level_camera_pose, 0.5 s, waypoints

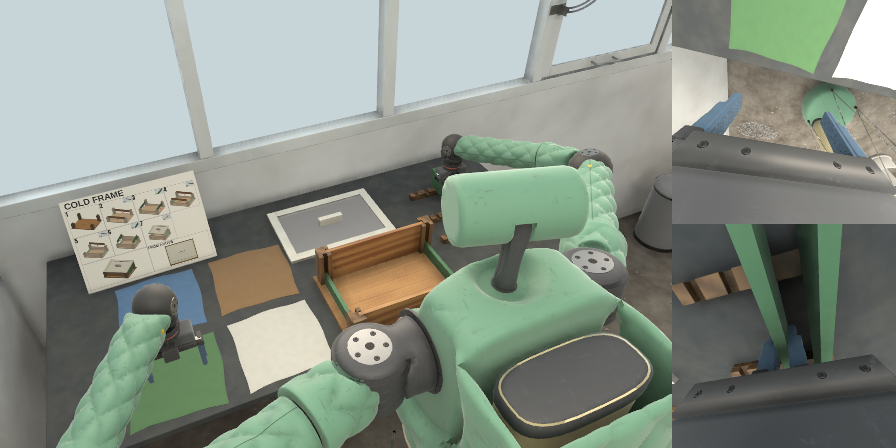R 393 1193 1620, 0 100 0, 92 0 39, 12. L -384 1003 721, 1 100 0, 92 0 39, 110. Base. Camera 1235, -2 63 77, 100 3 0
R598798655500600500592500539012 L404751430501600500592500539110 B500500500

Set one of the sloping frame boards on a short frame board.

R598789655500600500592500539000
